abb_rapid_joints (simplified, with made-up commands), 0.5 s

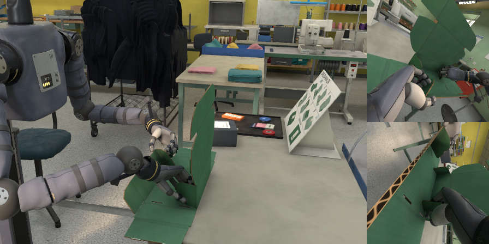R joints 22 31 -39 102 37 -46 -52, 568 -110 18, 63 -11 -77, 19 98 2, 0, tips 11 45 121, 16 57 126, 4 55 125, -12 53 121, -28 52 109. L joints -7 27 -8 108 89 -45 12, 447 106 73, -6 -95 -30, -100 7 -1, 36, tips 15 -21 124, 21 -72 126, 4 -72 125, -12 -70 122, -28 -73 109. Torso joints 700. Base. Camera 712 -1015 591, -15 93 -34, 99 17 2
T_ROB_R: MoveAbsJ [22.4,30.9,-39.1,102.0,37.0,-46.3,-51.7], v10, fine, tool0;
T_ROB_R: g_MoveTo 0.0;
T_ROB_R: Set_thumb [10.8,45.0,121.0];
T_ROB_R: Set_index [15.8,57.3,126.2];
T_ROB_R: Set_middle [3.9,55.3,125.0];
T_ROB_R: Set_ring [-12.4,52.9,120.7];
T_ROB_R: Set_little [-27.6,52.1,109.1];
T_ROB_L: MoveAbsJ [-6.8,26.9,-7.7,107.5,89.4,-45.0,11.8], v10, fine, tool0;
T_ROB_L: g_MoveTo 36.0;
T_ROB_L: Set_thumb [14.7,-21.0,124.4];
T_ROB_L: Set_index [20.6,-71.7,125.6];
T_ROB_L: Set_middle [3.7,-72.3,125.3];
T_ROB_L: Set_ring [-12.4,-70.5,121.7];
T_ROB_L: Set_little [-27.8,-72.5,109.4];
Set_torso [700.3];
Set_base [0.0,0.0,0.0];

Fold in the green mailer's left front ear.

T_ROB_R: MoveAbsJ [22.4,30.8,-39.9,99.7,37.9,-46.3,-52.6], v30, fine, tool0;
T_ROB_R: Set_thumb [18.5,69.3,108.3];
T_ROB_R: Set_index [19.9,35.3,117.3];
T_ROB_R: Set_middle [4.2,46.9,121.3];
T_ROB_R: Set_ring [-11.9,51.2,120.2];
T_ROB_R: Set_little [-27.3,51.8,109.0];
T_ROB_L: MoveAbsJ [-6.9,25.0,-10.0,107.3,86.9,-43.4,12.0], v50, fine, tool0;
T_ROB_L: g_MoveTo 21.9;
T_ROB_L: Set_thumb [15.4,-29.9,123.5];
T_ROB_L: Set_index [20.6,-65.4,124.7];
T_ROB_L: Set_middle [3.7,-68.5,124.6];
T_ROB_L: Set_ring [-12.4,-67.6,121.8];
T_ROB_L: Set_little [-27.9,-70.2,109.4];
Set_torso [699.4];
